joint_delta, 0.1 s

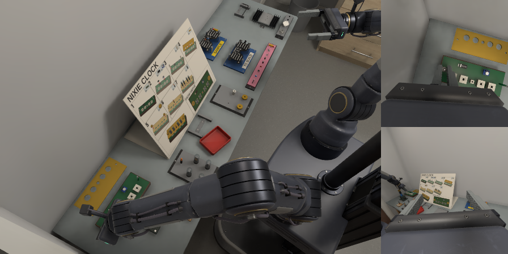R joints 41 -11 -20 125 68 89 51, 326 -315 1110, 76 64 -7, 64 -76 -5, 110. L joints 31 26 -16 92 8 26 -33, 464 559 858, 40 15 -90, 34 -94 0, 11. Torso joints 455. Camera 183 595 1759, 27 -44 -86, -80 -60 5

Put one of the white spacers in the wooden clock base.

L506508505504504488494489
